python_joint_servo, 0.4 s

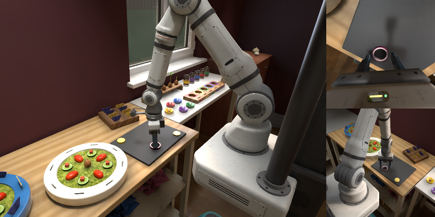R joints -17 35 132 -4 16 -21, 410 105 844, -5 -4 -100, 68 -73 0, 60. Torso joints 545. Base. Camera -101 689 1406, 56 -69 -45, -77 -64 3
arm.servo_j([-0.304, 0.615, 2.310, -0.077, 0.272, -0.370])
arm.gripper.move(0.060)
torso.move(0.545)
base.move(0.000, 0.000, 0.000)

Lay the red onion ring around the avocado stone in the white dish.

arm.servo_j([-0.304, 0.660, 2.305, -0.090, 0.233, -0.356])
